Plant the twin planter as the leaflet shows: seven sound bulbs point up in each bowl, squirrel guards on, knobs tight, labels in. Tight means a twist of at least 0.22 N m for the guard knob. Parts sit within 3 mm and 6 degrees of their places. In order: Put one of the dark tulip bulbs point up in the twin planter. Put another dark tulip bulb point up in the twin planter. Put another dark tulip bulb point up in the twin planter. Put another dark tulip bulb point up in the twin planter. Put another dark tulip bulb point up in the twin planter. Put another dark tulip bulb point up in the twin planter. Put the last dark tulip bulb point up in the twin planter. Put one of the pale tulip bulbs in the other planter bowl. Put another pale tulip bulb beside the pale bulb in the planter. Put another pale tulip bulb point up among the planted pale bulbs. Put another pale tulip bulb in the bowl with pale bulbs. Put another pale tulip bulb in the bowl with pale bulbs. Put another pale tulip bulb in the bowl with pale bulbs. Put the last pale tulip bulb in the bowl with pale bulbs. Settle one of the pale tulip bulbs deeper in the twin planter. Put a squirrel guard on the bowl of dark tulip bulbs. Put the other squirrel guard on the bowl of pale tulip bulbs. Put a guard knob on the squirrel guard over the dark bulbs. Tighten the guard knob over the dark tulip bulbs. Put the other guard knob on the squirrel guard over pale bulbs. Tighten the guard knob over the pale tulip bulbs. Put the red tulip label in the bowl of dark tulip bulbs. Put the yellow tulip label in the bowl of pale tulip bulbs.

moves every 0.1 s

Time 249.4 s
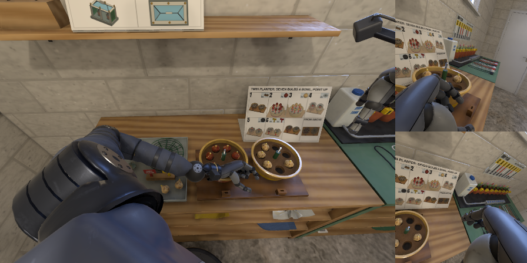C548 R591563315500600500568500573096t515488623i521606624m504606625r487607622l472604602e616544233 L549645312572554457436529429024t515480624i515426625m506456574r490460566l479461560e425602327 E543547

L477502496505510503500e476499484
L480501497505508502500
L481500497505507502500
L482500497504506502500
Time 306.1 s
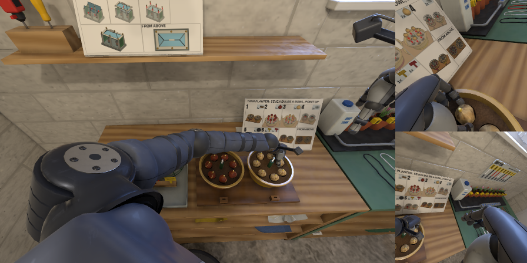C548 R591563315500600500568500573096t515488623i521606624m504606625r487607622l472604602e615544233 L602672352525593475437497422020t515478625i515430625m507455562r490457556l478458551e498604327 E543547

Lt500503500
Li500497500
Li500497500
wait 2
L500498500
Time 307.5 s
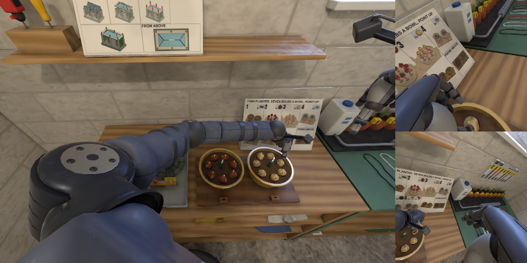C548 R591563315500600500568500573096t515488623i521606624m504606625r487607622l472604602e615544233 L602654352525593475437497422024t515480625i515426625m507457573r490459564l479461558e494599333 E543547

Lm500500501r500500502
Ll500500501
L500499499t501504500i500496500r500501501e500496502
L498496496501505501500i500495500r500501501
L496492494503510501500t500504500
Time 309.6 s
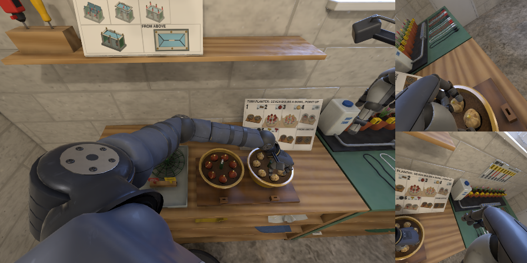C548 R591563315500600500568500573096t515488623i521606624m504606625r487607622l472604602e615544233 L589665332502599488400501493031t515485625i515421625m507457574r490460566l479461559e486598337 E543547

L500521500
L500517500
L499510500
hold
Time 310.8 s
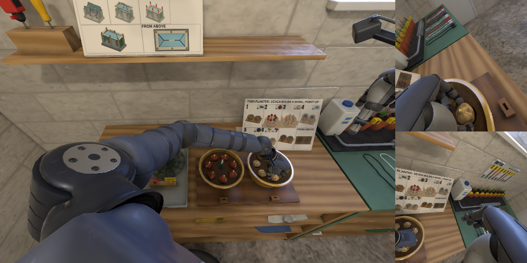C548 R591563315500600500568500573096t515488623i521606624m504606625r487607622l472604602e615544233 L588672333502599488400501493019t515477625i515429626m507457574r490460566l479461559e487602334 E543547

Lt500498500i500505500
Lt500496499i500503499
Lt501492498i501507498m500500498r500500498l500500498
L500500500t501488497i501510497m500500497r500500497l501500497
Lm500500497r500500497
Lt500488498i501511498m500500497r500500497l501499497
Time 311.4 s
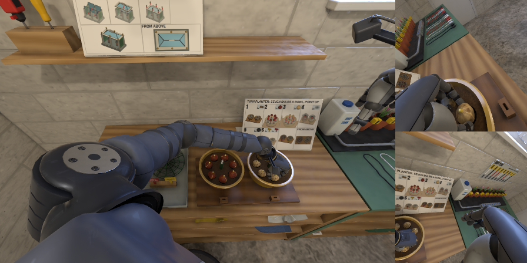C548 R591563315500600500568500573096t515488623i521606624m504606625r487607622l472604602e615544233 L588672333502599488400501493017t515475624i515431625m507457571r490460563l479461557e487602334 E543547

Lm500500497r500500497
Lm500500497r500500497l500500498
Lm500500497r500500497l500500498
L500498500500501500500
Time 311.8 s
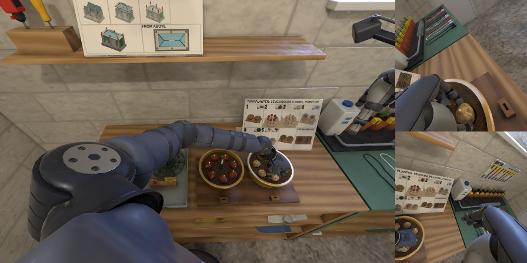C548 R591563315500600500568500573096t515488623i521606624m504606625r487607622l472604602e615544233 L589672333502599488400501493017t515475625i515431625m507456567r490460559l479460554e487602334 E543547

L500489500t501488497m500500497r500499498l500499498
L499480500499502500500
L498486500499506499500
L498498501498509498500t501489497m500499498r499499499l500499499
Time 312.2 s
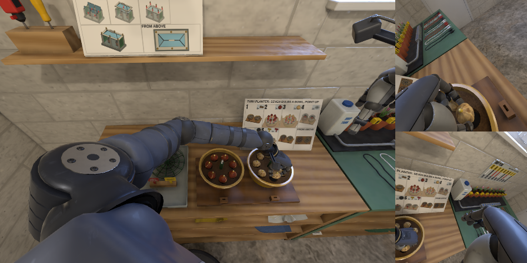C548 R591563315500600500568500573096t515488623i521606624m504606625r487607622l472604602e615544233 L588667333502599487400502500017t515475624i515430625m507456564r490459557l479459552e486599336 E543547

L499503500498506498500
hold
L500500500r500499499l500500499
hold
hold
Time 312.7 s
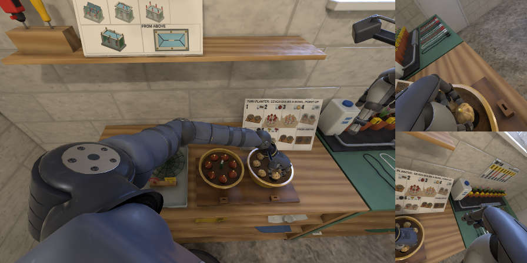C548 R591563315500600500568500573096t515488623i521606624m504606625r487607622l472604602e615544233 L588667333503599485400503503017t515475624i515430625m507455563r490458556l478458551e486600335 E543547

hold
L499500500
hold
L499500500
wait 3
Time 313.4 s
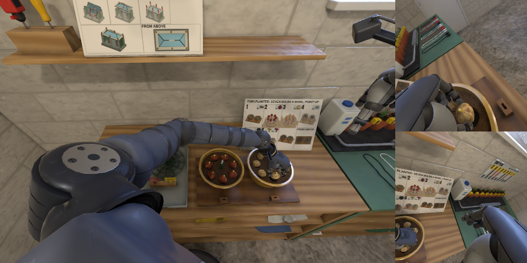C548 R591563315500600500568500573096t515488623i521606624m504606625r487607622l472604602e615544233 L588667333503599485400503503017t515475624i515430625m507455563r490458556l478458551e486600336 E543547

L500505499500501501500
L500510499
L500511500
L500509500
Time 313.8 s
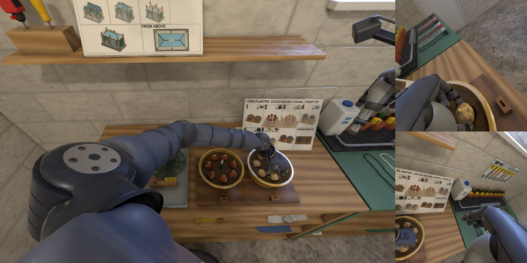C548 R591563315500600500568500573096t515488623i521606624m504606625r487607622l472604602e615544233 L587671333502599485400502504017t515475624i515430625m507455563r490458556l478458551e487601334 E543547

L500506500501500500500
hold
hold
hold
hold
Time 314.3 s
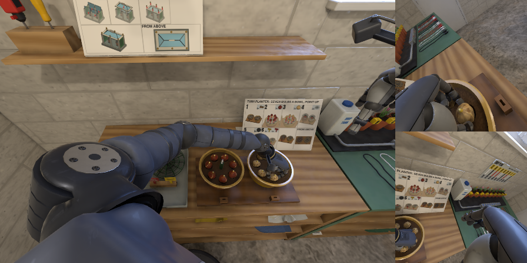C548 R591563315500600500568500573096t515488623i521606624m504606625r487607622l472604602e615544233 L588672333502599486400502504017t515475624i515430625m507455563r490458556l478458551e487602334 E543547

hold
Lt501495499i501506499
Lt499500500i500501500
Lt500502500i500498500
Lt500503500i500497500
Lt500503500i500497500
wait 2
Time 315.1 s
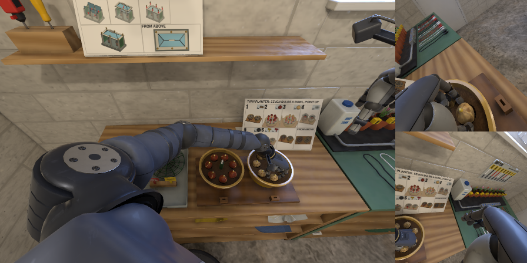C548 R591563315500600500568500573096t515488623i521606624m504606625r487607622l472604602e615544233 L588672333502599486400502504022t515477624i515426626m507455563r490458556l478458551e487602334 E543547

Lt500503500
L500494500
L500483500t500503500e497490508
L500474500m500501504r500502502l500501501
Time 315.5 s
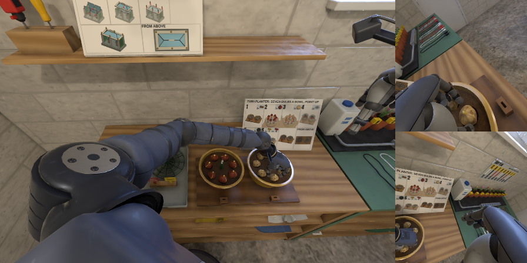C548 R591563315500600500568500573096t515488623i521606624m504606625r487607622l472604602e615544233 L588667333502599486400502504024t515480624i515426626m507456563r490458556l478458551e487600335 E543547

L500473500m500501507r500502506l501502505
L500473500t500500501m500501507l500501504
L500472500m499500506l500501503
L500479500m499500504r500500502l501502503
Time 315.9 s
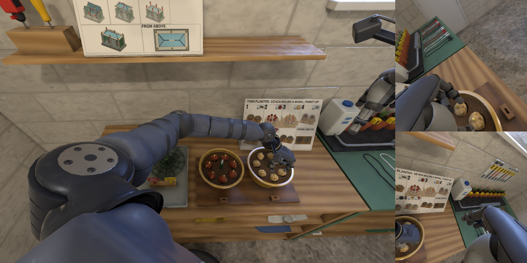C548 R591563315500600500568500573096t515488623i521606624m504606625r487607622l472604602e615544233 L588656333502599486400502504024t515481625i515426626m506457572r490460562l478460555e485595339 E543547

L500490499m500500503r500500502
Lr500500502l501501502
Lr500500502l500500501
L500500500r500500502l500499501
Lr500500502
Ll500499501
L501500500
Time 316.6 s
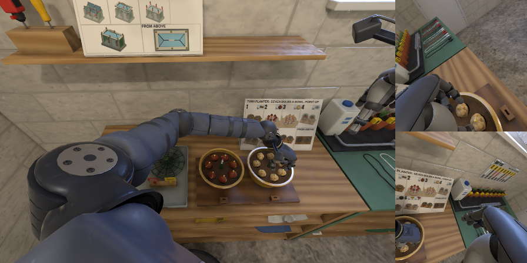C548 R591563315500600500568500573096t515488623i521606624m504606625r487607622l472604602e615544233 L588655333502599486400502504024t515480625i515426626m506457574r490460566l479461559e484594340 E543547

hold
hold
L500499499
hold
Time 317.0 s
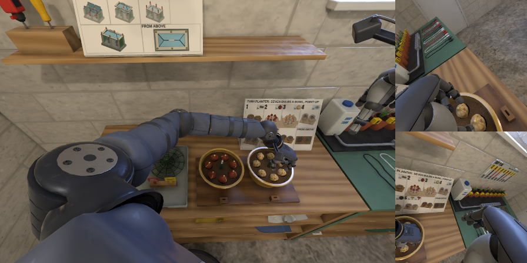C548 R591563315500600500568500573096t515488623i521606624m504606625r487607622l472604602e615544233 L588654332502599486400502504024t515480625i515426626m506457574r490460566l478461559e485594339 E543547

hold
Lt500503500i501496501m499500505
Lt500513501i501488501m499495523
Lt500524500i503479501m498471544
Lt500527498i506475498m499448543
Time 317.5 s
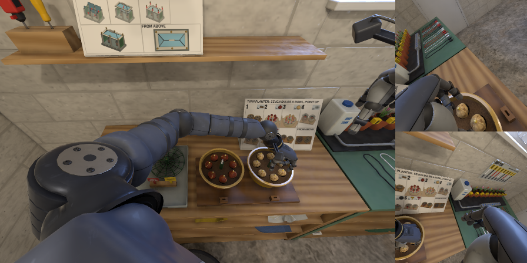C548 R591563315500600500568500573096t515488623i521606624m504606625r487607622l472604602e615544233 L588654332502599486400502504047t515493626i516413627m505451601r490460566l478461559e485594340 E543547

Lt500519497i506482497m500449525
L500500500i505490498m503465507
Lm502483500
hold
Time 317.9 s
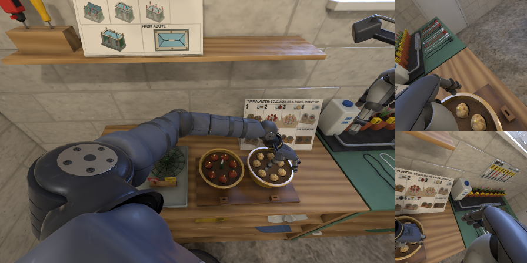C548 R591563315500600500568500573096t515488623i521606624m504606625r487607622l472604602e615544233 L588654332502599486400502504096t515512623i523394624m506396626r490460566l478461559e485594340 E543547

hold
L499498501500499500500t500498501i500501501m500501500
L495490504499495498500t500486502i500509501m500509500
L488482510498490495500t500484501i500512500m500512500
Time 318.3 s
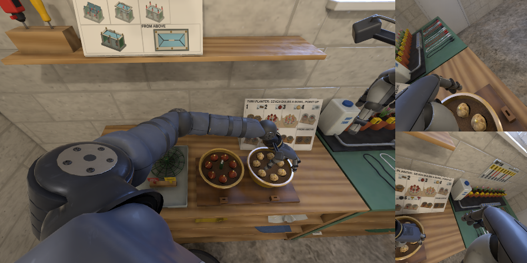C548 R591563315500600500568500573096t515488623i521606624m504606625r487607622l472604602e615544233 L587653333503599485400503501096t515509624i523399626m506397625r490460566l478461559e483594340 E543547

L476482518497486492500t500488501i501511500m500512500
L465487525496483489500i501510500m500512500e446499509
L455493531497479487500t500499498i500512500m500512500
L449498532498477487500t500499498i500511500m500512500
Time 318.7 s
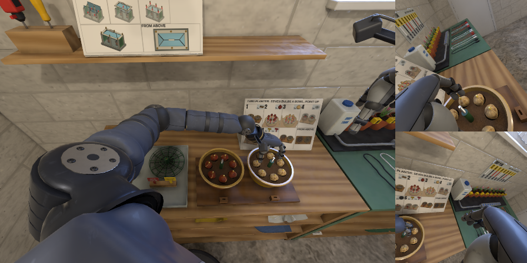C548 R591563315500600500568500573096t515488623i521606624m504606625r487607622l472604602e615544233 L574646343522596485405518476067t515496625i524415626m506413625r490460566l478461559e461593343 E543547

L448502529498478488500t500494499i500511500m500512500
L450505525499479490500t500490500i500505500m500511500
L451507522500479493500t500489500i500506500m500505500
L450509520501478495500t500489500i500504500m500504500
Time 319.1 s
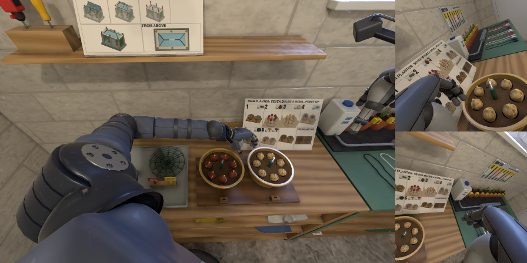C548 R591563315500600500568500573096t515488623i521606624m504606625r487607622l472604602e615544233 L553648355540592493421530447046t515487625i524425626m506427625r490460566l478461559e436598336 E543547

L446511519501476497500t500499500i500502500
L442512518501474499500t501496499i500505499m500505499r500500499l501500499
L440513517500472500500t500499500i500501500m500501500r500499500l500500501
L439514515500471502500t500495500i500502500m500501500r500500499l501500500
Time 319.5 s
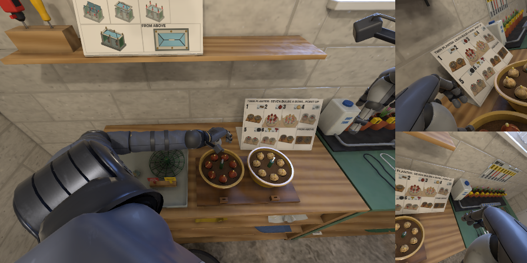C548 R591563315500600500568500573096t515488623i521606624m504606625r487607622l472604602e616544233 L530652363542590509446533422036t515481624i524430625m506430625r490460566l479461559e419603322 E543547

L439515512499471504500t500498500i500499500m500498500r500500501l500500501e473502472
L440516509497472505500t500497500i500499500
L441517507495472506500t500499500m500499500
L441518505494472507500
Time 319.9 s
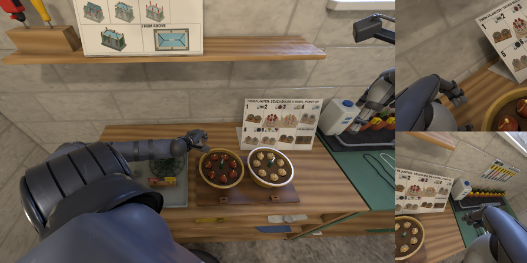C548 R591563315500600500568500573096t515488623i521606624m504606625r487607622l472604602e615544233 L504658368531593521480527406035t515478624i524429625m506428625r490460566l479461560e408603312 E543547

L442519503493472508500
L443520501491473508500e492499490
L445521498489474508500e494498493
L446522497488474508500e496500493
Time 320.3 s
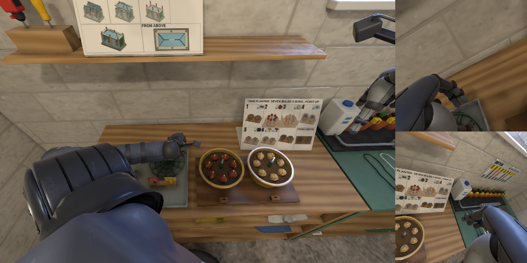C548 R591563315500600500568500573096t515488623i521606624m504606625r487607622l472604602e615544233 L479666368513598517516515402035t515478624i524429625m506428625r490460566l479461560e404601307 E543547

L450524495488475508500e498503493
L455525494488477507500e500505494
L466525494489481505500
L477523495492485503500
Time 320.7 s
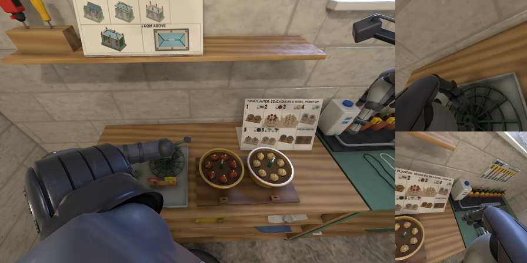C548 R591563315500600500568500573096t515488623i521606624m504606625r487607622l472604602e615544233 L461676366502600503546502411035t515478624i524429625m506428625r490460567l479461560e404603304 E543547

L489514497496491502500
L496505499
hold
hold
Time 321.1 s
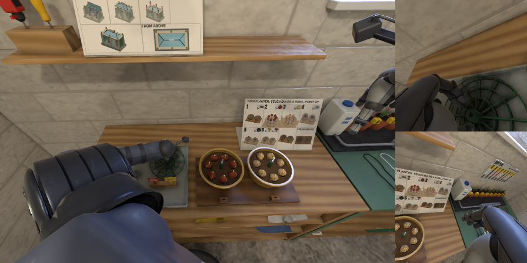C548 R591563315500600500568500573096t515488623i521606624m504606625r487607622l472604602e615544233 L457679365500600500553500415035t515478624i524429625m506428625r490460567l479461560e405606303 E543547

L501507500
L501514501
L500516501500501500500
L500514500
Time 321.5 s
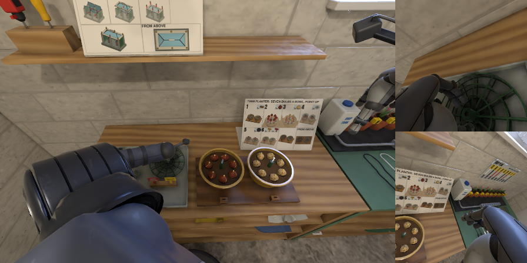C548 R591563315500600500568500573096t515488623i521606624m504606625r487607622l472604602e615544233 L458684366500600500552500415035t515478624i524429625m506429625r490460567l479461560e407608302 E543547

L500509499
hold
hold
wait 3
L500499501
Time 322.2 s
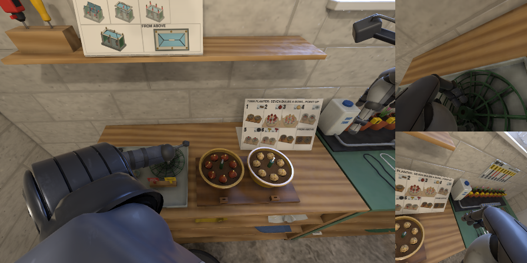C548 R591563315500600500568500573096t515488623i521606624m504606625r487607622l472604602e615544233 L458686365500600500552500415035t515478624i524429625m506429625r490460567l479461560e407609302 E543547

hold
L500500501
hold
hold
Lt500496500i500504500m500504500
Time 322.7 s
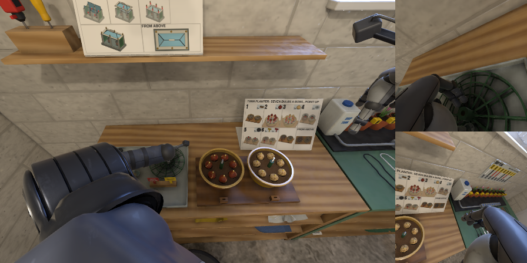C548 R591563315500600500568500573096t515488623i521606624m504606625r487607622l472604602e615544233 L458686366500600500552500415035t515478624i524429625m506429625r490460567l479461560e408609302 E543547

Lt500495500i500505500m500505500
Lt500495500i500505500m500505500
Lt500496500i500505500m500505500
Lt500496500i500505500m500505500
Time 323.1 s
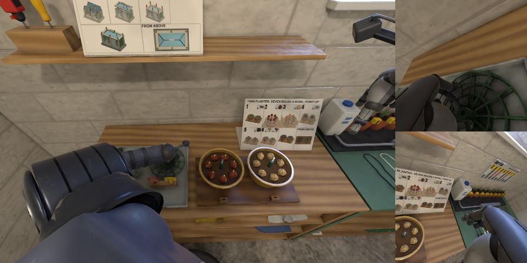C548 R591563315500600500568500573096t515488623i521606624m504606625r487607622l472604602e615544233 L458686366500600500552500415023t515473624i524435625m506435625r490460567l479461560e408609302 E543547

Lt500496500i500505500m500505500
Lt500501500i500505500m500505500
Lt500501500i500505500m500505500
Li500501500m500505500
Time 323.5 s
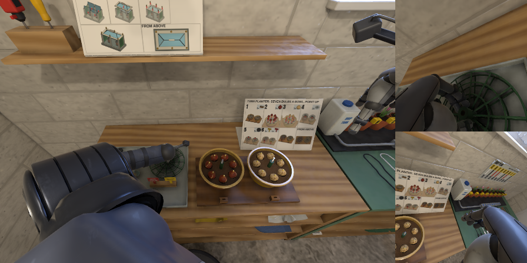C548 R591563315500600500568500573096t515488623i521606624m504606625r487607622l472604602e615544233 L458686366500600500552500415017t515472625i524440626m506441625r490460567l479461560e408609302 E543547

Lm500505500
Lt500494499i499504499m500502499r500500499
Lt501484496i498509498m500505497r500500497l500500498
Lt502479494i498511497m499508496l501500497
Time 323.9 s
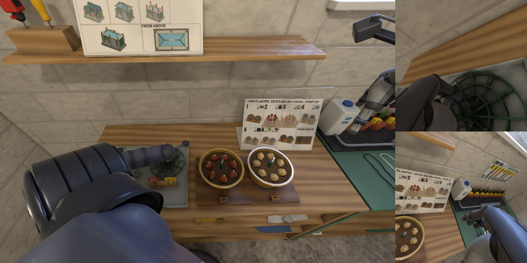C548 R591563315500600500568500573096t515488623i521606624m504606625r487607622l472604602e615544233 L458686366500600500552500415014t515471624i524441626m507443625r490460565l479461559e408609302 E543547

Lt502481494m499508496r500500497
Lt502481494i498511496m499509496r500500497l501499497
L500498500r500500497
L500495500r500500497l500500498
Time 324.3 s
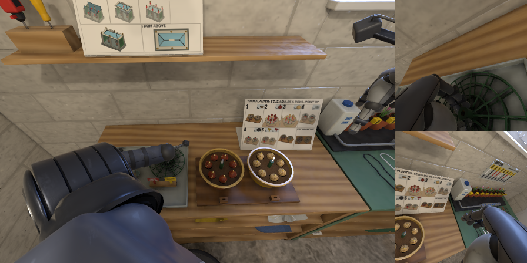C548 R591563315500600500568500573096t515488623i521606624m504606625r487607622l472604602e615544233 L458686366500600500552500415013t515470624i524442626m506444625r490460561l479460555e408609302 E543547

L500490500r500500497l500500498
L500484500
L502476499500502500500r500499497l500499498e491485507
L506466498500505500500t502480494i498512496l500499498e489479510
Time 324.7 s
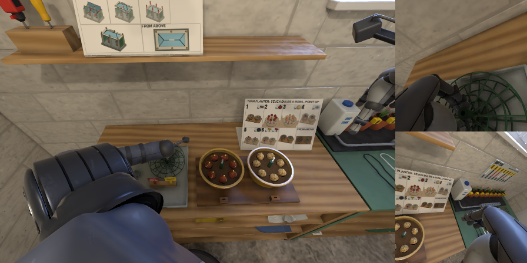C548 R591563315500600500568500573096t515488623i521606624m504606625r487607622l472604602e615544233 L458678366500600500550500413013t515470624i524442626m506444625r490459558l479459553e405606303 E543547

L516459495500509500500t502478492i498513495m500510495e491479512
L528457492500513500500t502475491i497514494m500511494r499499499l500499499e496483514
L538459489499516500500t502474490m500512494l500499499e503489517
L546465488499518500500r500499499e510498517
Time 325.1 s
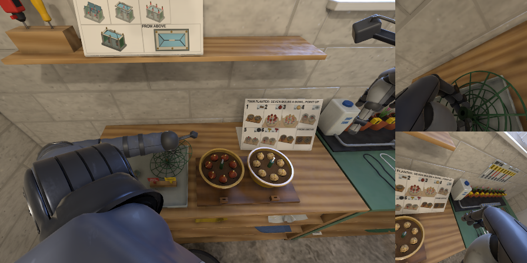C548 R591563315500600500568500573096t515488623i521606624m504606625r487607622l472604602e616544233 L471660362500600500532500405012t515469624i524442626m507443625r490458557l478458551e403598309 E543547

L551472486500520500500r500498499e517507516
L553477485500520499500e522513515
L554481485500520499500
L556485485500521500500
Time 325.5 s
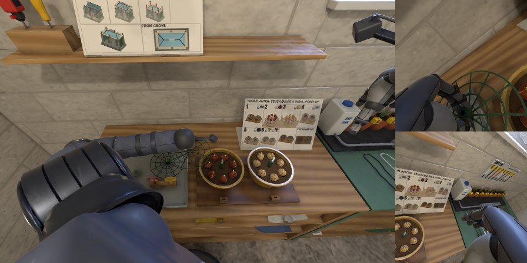C548 R591563315500600500568500573096t515488623i521606624m504606625r487607622l472604602e615544233 L494651356500600500502500400012t515469624i524442626m507443626r490457556l478458551e413603316 E543547

L557489484500521500500
L557493484499521499500
L553496485499521499500
L547499487500520499500
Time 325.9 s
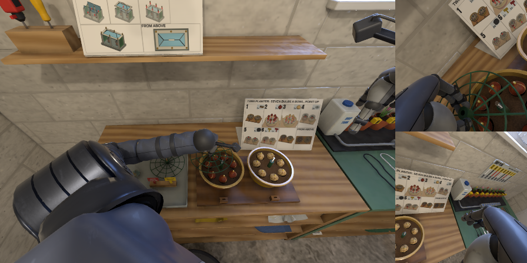C548 R591563315500600500568500573096t515488623i521606624m504606625r487607622l472604602e615544233 L517648349500600500471500404012t515469624i524442626m507443626r490457556l478458551e428613320 E543547

L538504490500517499500
L528508492500514499500t503475491i497515494
L517508495500510499500
L507504498
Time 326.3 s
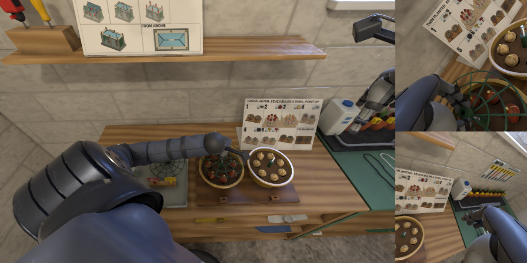C548 R591563315500600500568500573096t515488623i521606624m504606625r487607622l472604602e615544233 L528651346500600500454500411012t516469624i526443626m507443626r490457556l478458551e436616321 E543547

L501501499
hold
L499500500500500500500
L499501499501501500500
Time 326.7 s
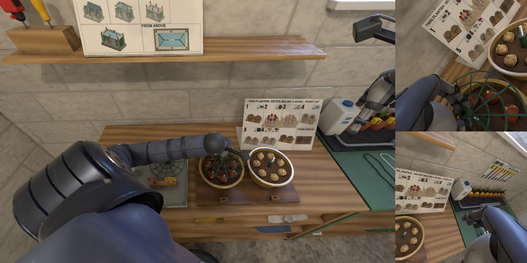C548 R591563315500600500568500573096t515488623i521606624m504606625r487607622l472604602e615544233 L528651346500600500454500411012t516469624i526443625m507443626r490457556l478458551e436616321 E543547

L500503498504501501500e498498501
L500504498505501501500
L500504498
L499505499
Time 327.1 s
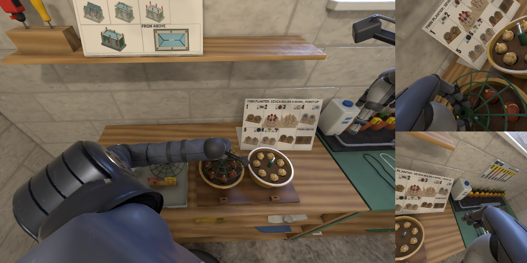C548 R591563315500600500568500573096t515488623i521606624m504606625r487607622l472604602e615544233 L528653346499600505453504412012t516469624i526443625m507443626r490457556l478458551e436616321 E543547

L500506500
L500506500
L500505499
L500505499
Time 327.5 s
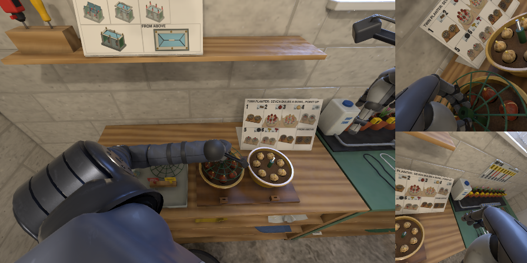C548 R591563315500600500568500573096t515488623i521606624m504606625r487607622l472604602e615544233 L528656346499600505453504412012t516469624i526443625m507443626r490457556l478458551e436616320 E543547

L500505500
L500505500
L500505500
L500506500
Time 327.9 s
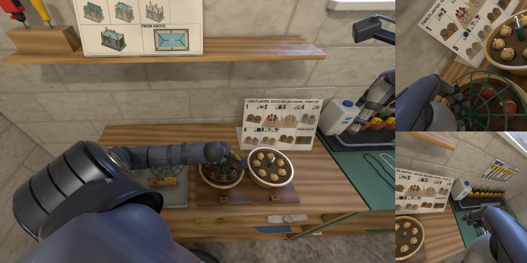C548 R591563315500600500568500573096t515488623i521606624m504606625r487607622l472604602e615544233 L528658346500600505453504412012t516469624i526443625m507443626r490457556l478458551e436617319 E543547

L499506500
L499505500
L500503500
hold
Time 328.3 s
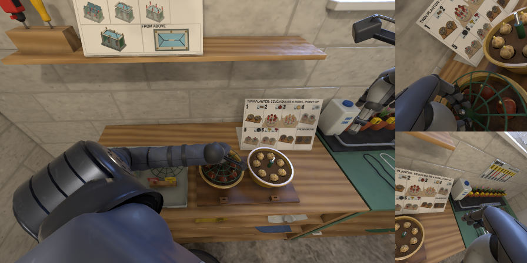C548 R591563315500600500568500573096t515488623i521606624m504606625r487607622l472604602e615544233 L528660346499600505453504412012t516469624i526443625m507443625r490457556l478458551e435617319 E543547

Lt504475491i495515494m498513493
hold
hold
hold
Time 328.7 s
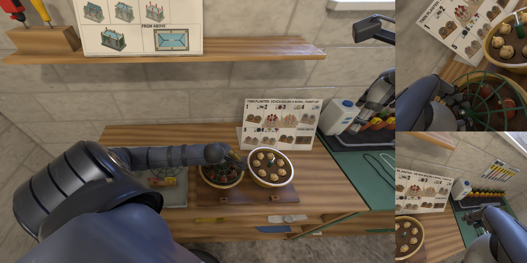C548 R591563315500600500568500573096t515488623i521606624m504606625r487607622l472604602e615544233 L528660346500600505453504412011t517469624i525442626m505445625r490457556l478458551e435617319 E543547

Lt501484496i498509497m500507497
Lt500497500i500502500m500501500
Lt500501500i500499500m500499500
Lt500502500i500498500m500497500
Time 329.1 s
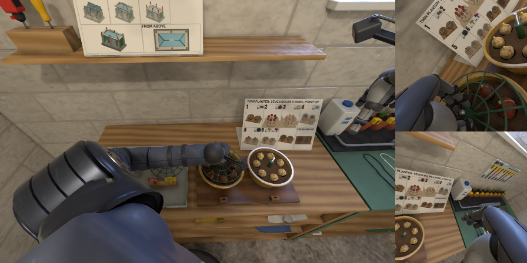C548 R591563315500600500568500573096t515488623i521606624m504606625r487607622l472604602e615544233 L528660346500600505453504412015t517471625i525441626m505443625r490457556l478458551e435617319 E543547

Lt500503499i500497499m500496499
Lt499505499i500492499m500491499r500501501l500501501
Lt499508499i499490499m501489500r500501502
Lt499504500m501492501r500502506l501502505
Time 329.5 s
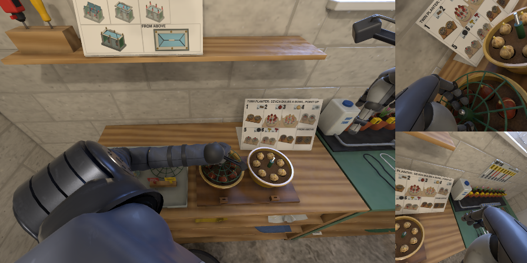C548 R591563315500600500568500573096t515488623i521606624m504606625r487607622l472604602e615544233 L528660346499600505453504412031t516478624i524432625m505433625r490458557l478459552e435617319 E543547

L500500499t499500501i499497501r500501504l501501503
Lr500501507l501501505
L500496500t500498500i500501500r500501505l500501504
L499485501500499500500t500498500r500501503l500501504
